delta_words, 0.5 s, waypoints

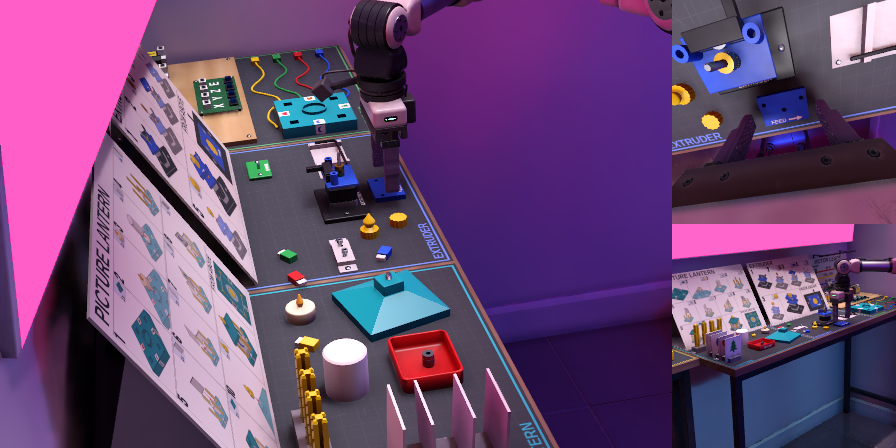R 25 729 1480, 0 100 0, -17 0 99, 78. Camera 763, -3 48 88, 100 7 0

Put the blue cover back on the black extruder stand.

R down 21
